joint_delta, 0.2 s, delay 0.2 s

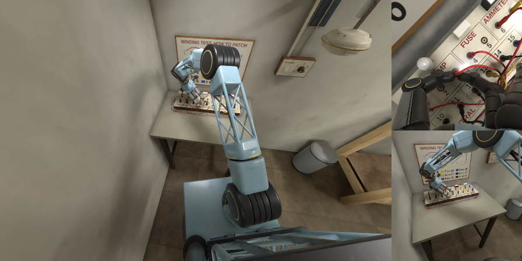R joints -5 55 17 72 -45 61 -165, 898 103 59, 14 -39 -91, -91 -42 4, 3, tips 0 -15 158, 30 126 155, 0 11 161, -30 123 159. Torso joints 445. Base. Camera 12 195 787, 58 -7 -81, -12 -99 0

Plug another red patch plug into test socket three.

R499504497503497491507497t500514491m500477484r500499501 B500500500
